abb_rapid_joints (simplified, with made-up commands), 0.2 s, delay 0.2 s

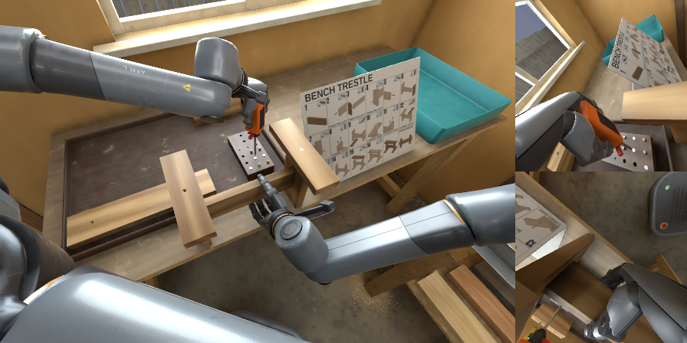R joints 76 36 -117 121 -9 -57 -70, 438 104 946, 75 66 -3, -2 -2 -100, 63, tips 17 7 124, 27 86 125, 6 87 125, -16 87 121. L joints 89 80 -99 125 53 -48 72, 579 166 1053, 1 0 -100, -98 19 -1, 35, tips 16 -21 123, 26 -73 125, 6 -73 125, -14 -67 121. Torso joints 719. Base. Camera 121 21 1465, 57 17 -80, 29 -96 0
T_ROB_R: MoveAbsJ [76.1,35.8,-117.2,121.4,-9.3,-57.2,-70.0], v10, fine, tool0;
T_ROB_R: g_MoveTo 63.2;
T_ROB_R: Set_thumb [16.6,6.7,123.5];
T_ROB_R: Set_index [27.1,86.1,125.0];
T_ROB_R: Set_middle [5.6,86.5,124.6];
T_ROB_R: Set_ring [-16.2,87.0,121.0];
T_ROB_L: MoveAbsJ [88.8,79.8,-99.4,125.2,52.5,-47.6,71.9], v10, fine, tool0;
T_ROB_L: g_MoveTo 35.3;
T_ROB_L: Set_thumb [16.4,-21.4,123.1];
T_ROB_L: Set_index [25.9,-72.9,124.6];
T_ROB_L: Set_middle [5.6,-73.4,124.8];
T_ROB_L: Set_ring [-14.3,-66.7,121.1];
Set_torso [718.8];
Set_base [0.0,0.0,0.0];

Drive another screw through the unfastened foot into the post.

T_ROB_R: MoveAbsJ [75.9,35.7,-117.4,121.3,-9.0,-57.0,-70.0], v10, fine, tool0;
T_ROB_R: g_MoveTo 48.4;
T_ROB_R: Set_thumb [21.0,55.8,110.6];
T_ROB_R: Set_index [28.1,60.3,121.9];
T_ROB_R: Set_middle [2.6,70.5,121.6];
T_ROB_R: Set_ring [-20.2,81.0,121.0];
T_ROB_L: MoveAbsJ [87.5,80.0,-99.5,125.6,49.8,-46.9,73.4], v30, fine, tool0;
T_ROB_L: g_MoveTo 20.8;
T_ROB_L: Set_thumb [21.7,-62.0,106.8];
T_ROB_L: Set_index [24.0,-46.6,116.3];
T_ROB_L: Set_middle [5.6,-54.2,118.3];
T_ROB_L: Set_ring [-14.8,-66.6,121.1];
